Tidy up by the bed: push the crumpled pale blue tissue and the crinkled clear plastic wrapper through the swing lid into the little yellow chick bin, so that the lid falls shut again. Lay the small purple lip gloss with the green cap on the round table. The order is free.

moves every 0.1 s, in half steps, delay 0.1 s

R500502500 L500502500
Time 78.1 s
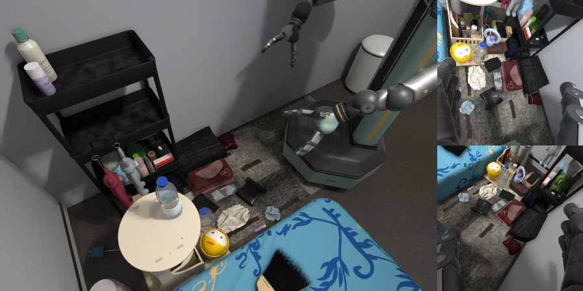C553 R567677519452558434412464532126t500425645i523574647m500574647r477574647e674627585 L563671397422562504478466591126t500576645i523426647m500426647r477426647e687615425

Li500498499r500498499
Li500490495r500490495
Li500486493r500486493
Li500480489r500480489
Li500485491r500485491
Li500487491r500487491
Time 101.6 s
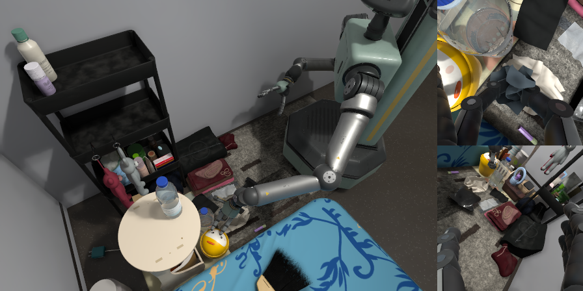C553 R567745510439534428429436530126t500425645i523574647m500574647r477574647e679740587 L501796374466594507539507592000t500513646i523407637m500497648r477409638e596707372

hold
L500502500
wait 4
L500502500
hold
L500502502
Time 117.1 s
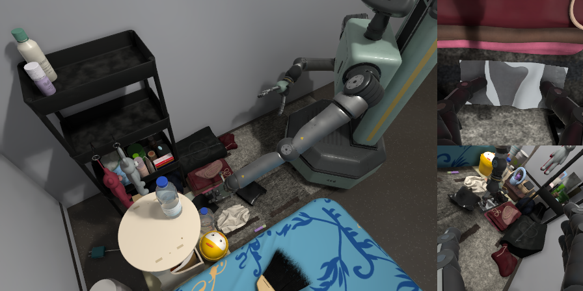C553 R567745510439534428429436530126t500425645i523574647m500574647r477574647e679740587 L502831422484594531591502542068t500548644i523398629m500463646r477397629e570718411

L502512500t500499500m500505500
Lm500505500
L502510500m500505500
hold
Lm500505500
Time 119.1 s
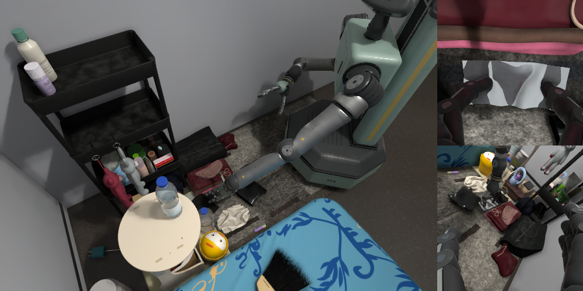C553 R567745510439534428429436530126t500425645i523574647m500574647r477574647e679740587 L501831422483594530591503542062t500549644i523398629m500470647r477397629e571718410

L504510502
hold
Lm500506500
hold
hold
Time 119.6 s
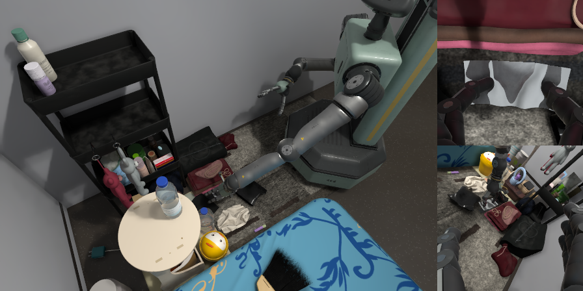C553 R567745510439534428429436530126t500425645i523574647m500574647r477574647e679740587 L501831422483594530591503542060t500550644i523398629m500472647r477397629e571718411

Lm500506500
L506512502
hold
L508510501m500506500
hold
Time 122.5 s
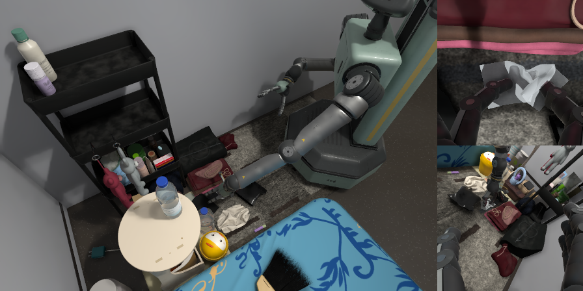C553 R567745510439534428429436530126t500425645i523574647m500574647r477574647e679740587 L501831422483594530590503542033t500547644i523398629m500497647r477397629e572718409

Lt500472496i500506505m500530479r500506505
Lt500474495i500506505r500506505
Lt500476495i500506505m500519488r500506505
Lt500480495i500506505m500510494r500506505
Li500507505r500507505
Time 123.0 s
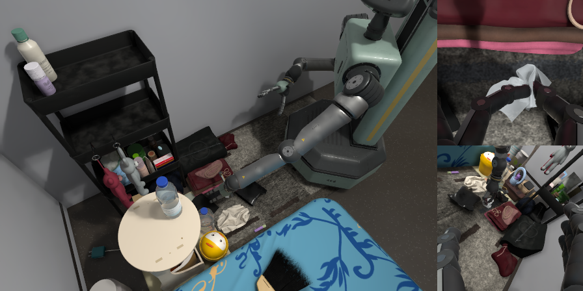C553 R567745510439534428429436530126t500425645i523574647m500574647r477574647e679740587 L502831422484594530591502542000t500532644i523404635m500518634r477404635e571718410

Lt500480495i500507504
Li500507504
Li500507504r500505503
L498504500500500500500i500507504r500505503
L500506502502500496500i500507504r500505503
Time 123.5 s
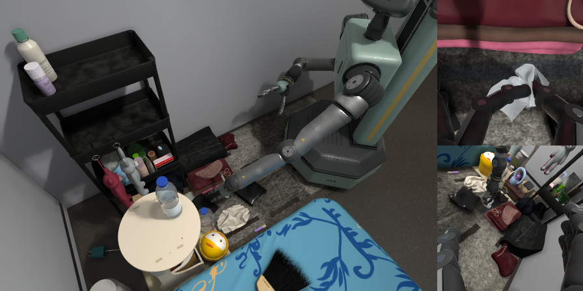C553 R567745510439534428429436530126t500425645i523574647m500574647r477574647e679740587 L502831422484594531591502542000t500532644i523415642m500518635r477412640e571718410

L498502504504498496500t500480494i500505503r500504502
L502504502502500496500i500504502
L506506500m500511493r500504502
Li500501500r500506503
L508502501i500501500r500506503
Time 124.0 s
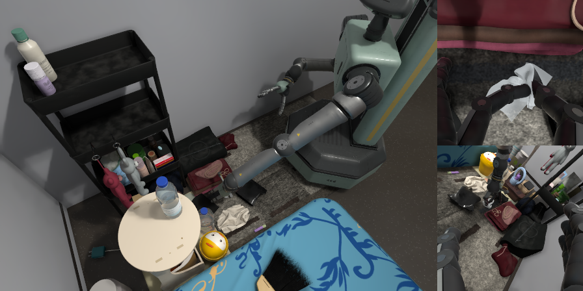C553 R567745510439533428429436530126t500425645i523574647m500574647r477574647e679741587 L501831422485594531591500542000t500532644i523422645m500518635r477415641e566716416

L510500503r500506503
L512498503r500506503
Lr500506503
hold
L508500501
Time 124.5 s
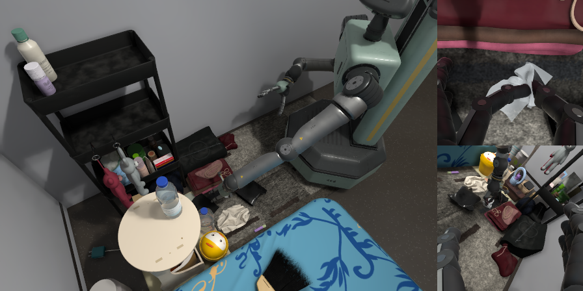C553 R567745510439534428429436530126t500425645i523574647m500574647r477574647e679741587 L501830422485594531591500542000t500532644i523423645m500518635r477416642e569718412

hold
hold
L504478504t500483495m500508495
L504454502t500487497m500503499
L502432494t500490498m500500502
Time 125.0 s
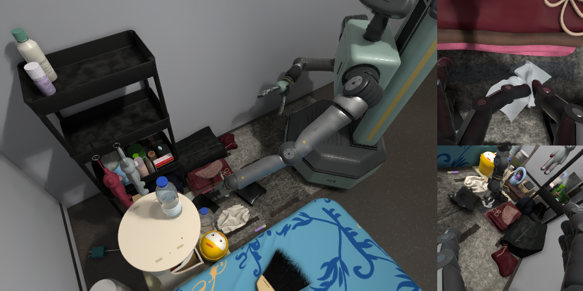C553 R567745510439534428429436530126t500425645i523574647m500574647r477574647e679741587 L502827422486594531591499542000t500532644i523423645m500518636r477420644e572719407

L501412492t500494499i500501500m500495505r500502501
L509400481502496500500t500497499m500492506
L518402467504492502500
L525408454506488504500i500499500m500497502
L530414446508484503500
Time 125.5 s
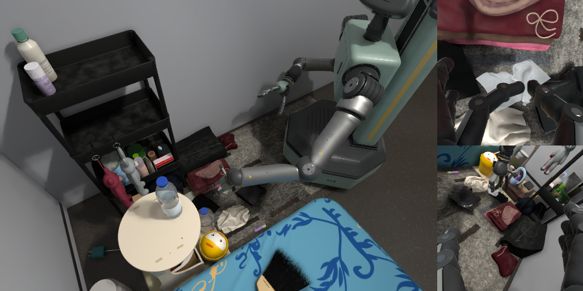C553 R567745510439534428429436530126t500425645i523574647m500574647r477574647e679741587 L505802417484593532589500546001t500529644i523424645m500510641r477423645e584715386

L534418437508482503500m500499500
L536420435508484503500t500501500r500499500
L533424433508484503500i500499500m500499501r500499499
L529430426508482505500i500499499m500499501r500498499
L522444416508478505500i500498499m500499501
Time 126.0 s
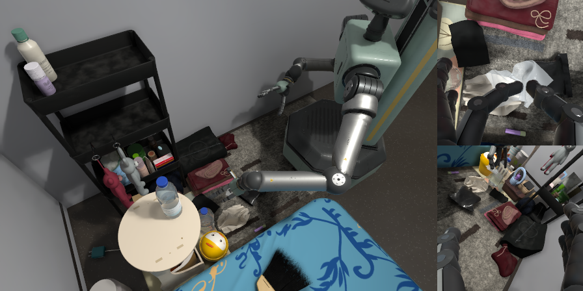C553 R567745510439534428429436530126t500425645i523574647m500574647r477574647e679741587 L514780400475590535580499560002t500529644i523422645m500509642r477422645e601703366

L516464407506474504500r500498499e548458467
L503488402504472504500i500498499r500498499
L493512396502472504500i500498499
L487528401502472502500t500501501i500497499m500498501r500497499
L483532405502472502500t500503501i500495498m500496502r500495498
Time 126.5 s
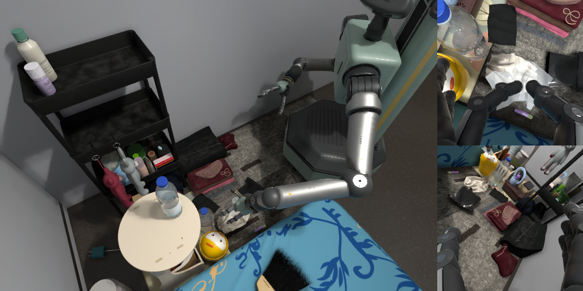C553 R567745510439534428429436530126t500425645i523574647m500574647r477574647e679741587 L515775373463587531563499578003t500529644i523420644m500509642r477420644e613694358

L484532417500476502500i500494497r500494497
L488526439498484502500i500495497r500494497
L493516462498490500500i500495497r500495497
L497506484t500499500i500484488m500495502r500484488
Lt500496500
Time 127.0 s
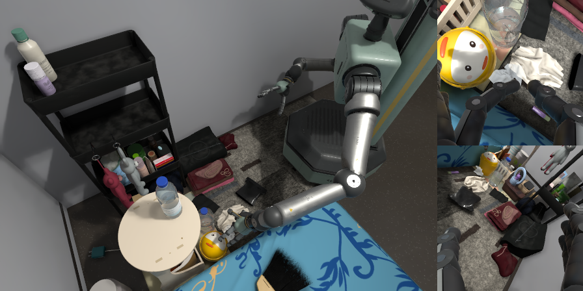C553 R567745510439534428429436530126t500425645i523574647m500574647r477574647e679741587 L512781356458587526549498587009t500532645i523411640m500505644r477411640e609697360

Lm500492502
Lt500496500i500495496
L500500500t500496500
Lt500496500
Lt500496500m500499500
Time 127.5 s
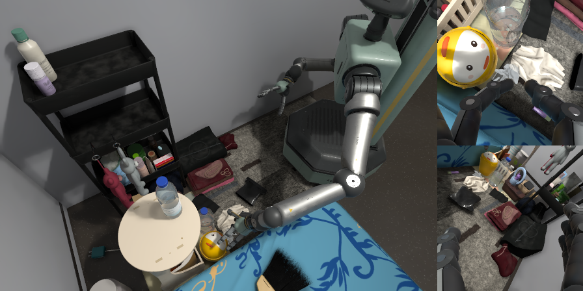C553 R567745510439534428429436530126t500425645i523574647m500574647r477574647e679741587 L511781356458587525549499587012t500527645i523397629m500497646r477398630e609697360

Lt500496500
Lt500496500
Lt500496500
Lt500496500
Lt500496500
Lt500496500
Lt500496500
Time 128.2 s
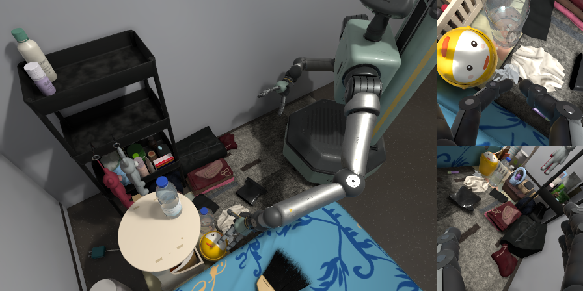C553 R567745510439534428429436530126t500425645i523574647m500574647r477574647e679741587 L511781356458587525549499587006t500520645i523397629m500496646r477398629e609697360

Lt500496500
Lt500496500m500492500
L502500502496508502500t500501500m500488500
L502502504492518503500t500505500m500486500
L502502506488524503500t500509500m500486500
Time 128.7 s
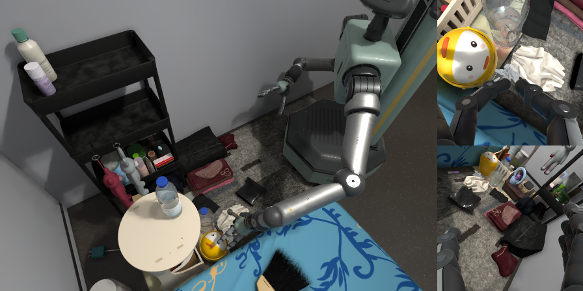C553 R567745510439534428429436530126t500425645i523574647m500574647r477574647e679741587 L512781356458587525552500586007t500515644i523397629m500491646r477398629e609697360

L500502506486530503500t500511500m500487500
L502504506484532505500t500510500m500489500
L502504506484532505500
L505504508484532503500
L501502508484532505500
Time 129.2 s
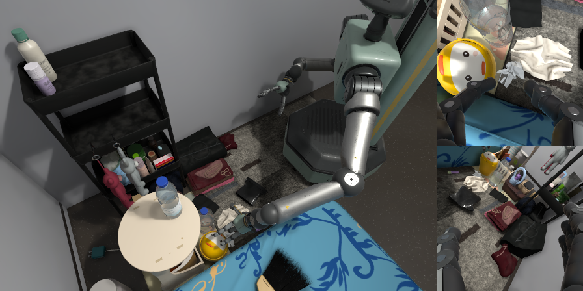C553 R567745510439534428429436530126t500425645i523574647m500574647r477574647e679741587 L512783357462589524573513568036t500528645i523397629m500473646r477398629e607694360

L503504508486532505500
L503504508484534503500
L502502506484532503500
L502502506484532505500
L505504508484532505500
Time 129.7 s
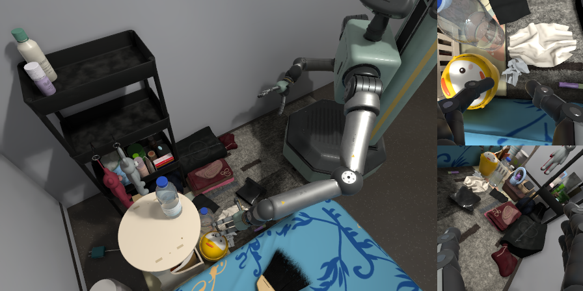C553 R567745510439534428429436530126t500425645i523574647m500574647r477574647e679741587 L513783359466591522589524540039t500529645i523397629m500472646r477398629e605692359

L503504508484532505500
L502504506484532503500
L502504506484532503500
L502506506484532505500
L502506506484534505500
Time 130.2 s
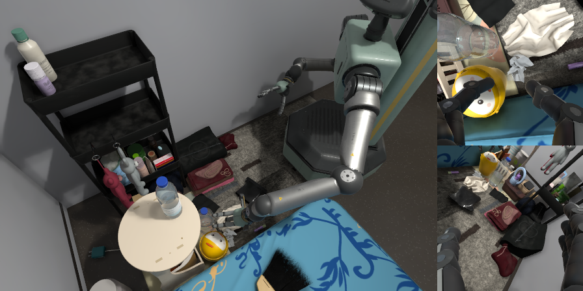C553 R567745510439534428429436530126t500425645i523574647m500574647r477574647e679741587 L513785361468593518595531507039t500529645i523397629m500472646r477398629e604690359

L500506506484534503500
L500506504484532503500
L502508504486530505500
L502506504484532505500
L504510504484534505500
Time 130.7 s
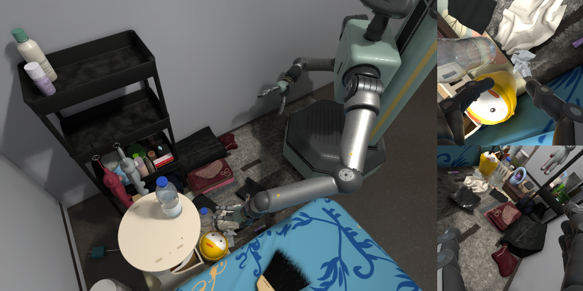C553 R567745510439534428429436530126t500425645i523574647m500574647r477574647e679741587 L514786362470594514590533473039t500529645i523397629m500472646r477398629e603689359

L500512504484532505500
L502516504484532503500
L502516504484532503500
L502516500484532505500
L502518500484532505500
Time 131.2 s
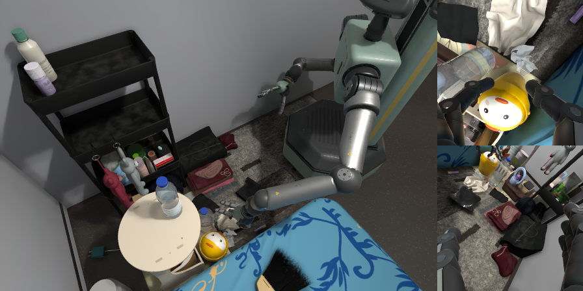C553 R567745510439534428429436530126t500425645i523574647m500574647r477574647e679741587 L514790363470595509576529441039t500529645i523397629m500472646r477398629e603689359

L500518500484532505500
L500520500484532505500
L500520498484532505500
L502520498486532503500
L500522498486530503500
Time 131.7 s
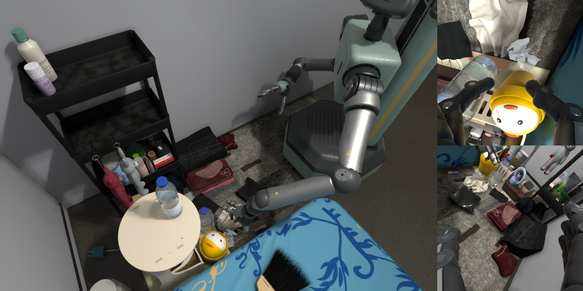C553 R567745510439534428429436530126t500425645i523574647m500574647r477574647e679741587 L515795363468595504552521417039t500529645i523397629m500472646r477398629e602690360

L500526498484532505500
L498534496482532505500
L497544492484532505500
L497550492484532505500
L497546492484530505500
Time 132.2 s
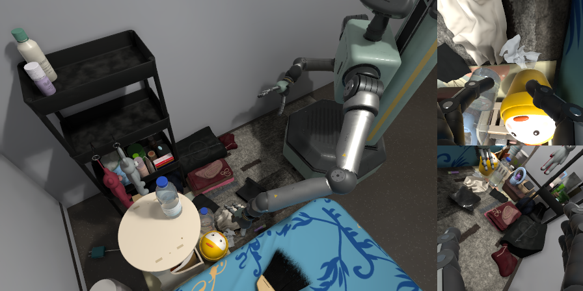C553 R567745510439534428429436530126t500425645i523574647m500574647r477574647e679741587 L514804361465594501524510403039t500529645i523397629m500472646r477398629e601695362

L498538494488524503500
L498528496492518503500
L498512496494510502500
L500504500
L500500500
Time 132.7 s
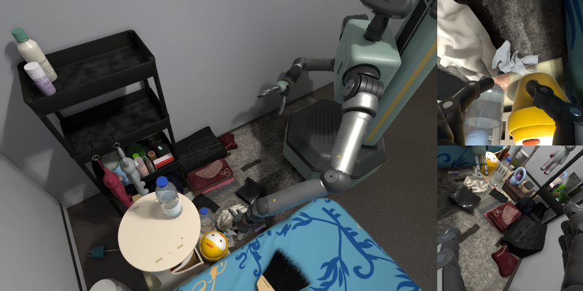C553 R567745510439534428429436530126t500425645i523574647m500574647r477574647e679741587 L513813360463593499503500400039t500529645i523397629m500472646r477398629e600701366

hold
L500504498
L492526495
L483550489
L481560489
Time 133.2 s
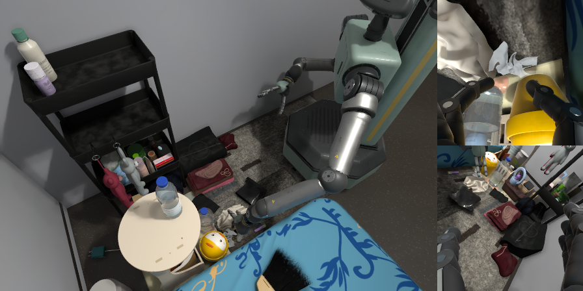C553 R567745510439534428429436530126t500425645i523574647m500574647r477574647e679741587 L512817359463593499504500400039t500529645i523397629m500472646r477398629e599703367

L481556489
L483548493
L488538497
L492520499
L496506498
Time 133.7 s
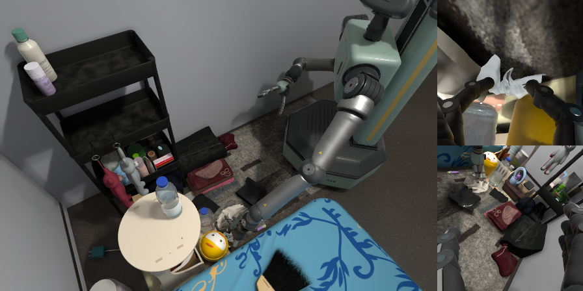C553 R567745510439534428429436530126t500425645i523574647m500574647r477574647e679741587 L508830357463593499504500400039t500529645i523397629m500472646r477398629e588715383

hold
hold
hold
L500502498
hold
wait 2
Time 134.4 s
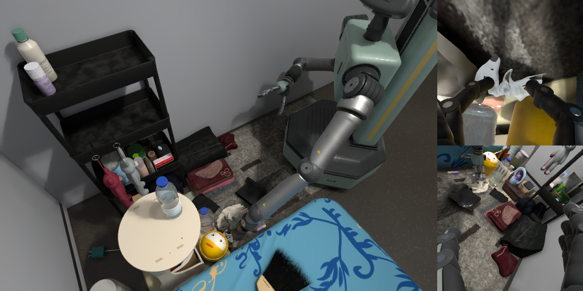C553 R567745510439534428429436530126t500425645i523574647m500574647r477574647e679741587 L508830357462593498504500400039t500529645i523397629m500472646r477398629e586715385

L500502500t500496500m500504500
hold
Lt500496500m500505500
Lt500496500m500505500
L500502500t500496500
Lt500496500m500504500
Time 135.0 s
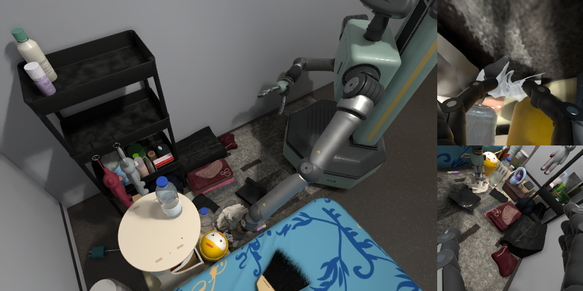C553 R567745510439534428429436530126t500425645i523574647m500574647r477574647e679741587 L508830357463593498504500400029t500525645i523397629m500478646r477398629e586715385

Lt500496500m500504500
Lt500496500m500504500
L498502500t500496500m500504500
Lt500496500m500504500
L500502500t500496500m500505500
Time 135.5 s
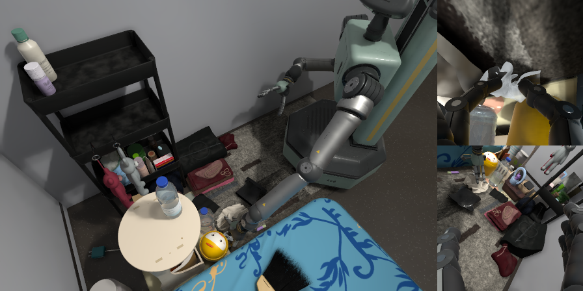C553 R567745510439534428429436530126t500425645i523574647m500574647r477574647e679741587 L508831357462593498504500400019t500519645i523397629m500483646r477398629e586716385

Lt500496500
Lt500496500m500505500
L500504500t500496500m500505500
Lt500496500m500505500
L500502500t500496500m500505500
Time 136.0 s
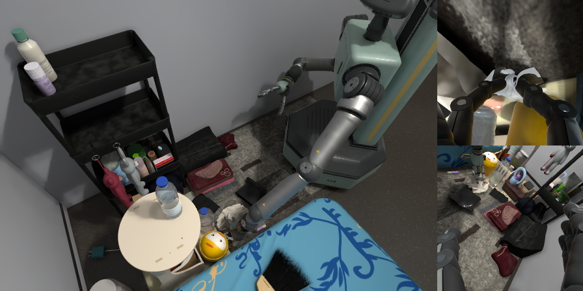C553 R567745510439534428429436530126t500425645i523574647m500574647r477574647e679741587 L508831356462593498504500400009t500515645i523397629m500488647r477398629e586716386

Lt500495500m500506500
Lt500495500m500507499
Lt500494500m500507499
Lt500493500m500508499
L500502500t500493499m500508499
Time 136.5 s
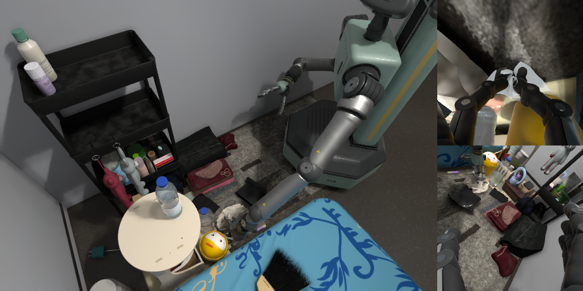C553 R567745510439534428429436530126t500425645i523574647m500574647r477574647e679741587 L508830356462593498504500400004t500512646i523397629m500491648r477398629e586716385

Lt500492499m500509499
Lt500491496m500513494
Lt500482491i500503503m500526485r500505504
L500502500t500474485i500506505m500537475r500506505
Lt500473485i500506505m500539474r500506505
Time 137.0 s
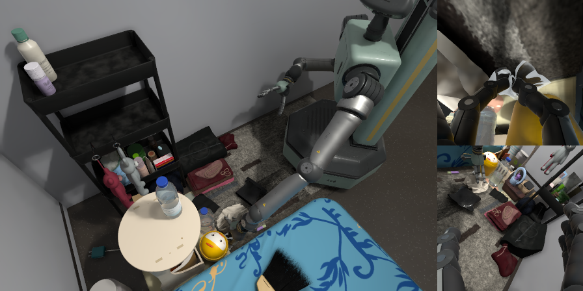C553 R567745510439534428429436530126t500425645i523574647m500574647r477574647e679741587 L508830356462593498504500400000t500510646i523399630m500493648r477400631e586715385

Li500506505r500506505
Li500506505m500538474r500506505
Lt500476487i500506505m500534479r500507505
Lt500482492i500507505m500525487r500507504
Lt500485493m500522489r500505503
